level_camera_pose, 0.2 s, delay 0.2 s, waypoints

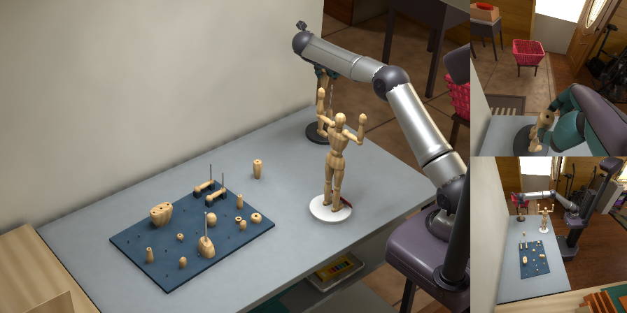R 302 1262 2086, -8 92 38, 96 -3 26, 13, tips 15 27 124, 15 66 125, 6 45 63, -10 43 56, -22 42 51. Base. Camera 1517, 0 61 79, 100 0 0
R576816772492592538596497526013t500500500i500500500m500500500r500500500l500500500 B500500500

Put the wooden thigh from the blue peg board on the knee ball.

R576818772493592538596497526000t501513496i502487496
